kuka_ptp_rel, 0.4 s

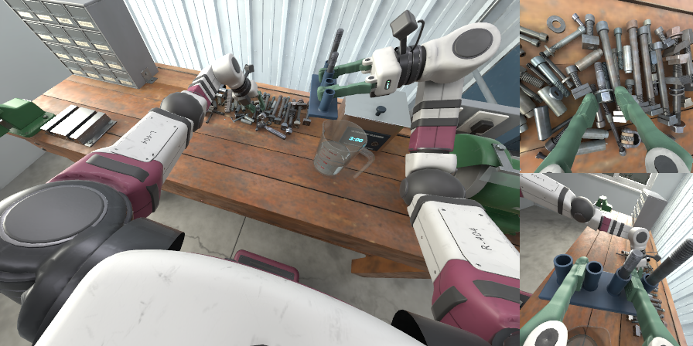R joints 59 18 68 -89 97 -55, 500 -7 281, -9 93 -36, 99 10 0, 53. L joints 65 25 16 -135 66 -4, 677 209 33, 38 -32 -87, 14 -91 39, 27. Torso joints 733. Camera 116 20 505, 48 15 -86, 30 -95 0

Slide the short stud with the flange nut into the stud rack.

R: GRIP(43.7)
L: PTP_REL {A1 0.06, A2 0.02, A3 -0.01, A4 -0.25, A5 0.14, A6 0.05}
L: GRIP(0.0)
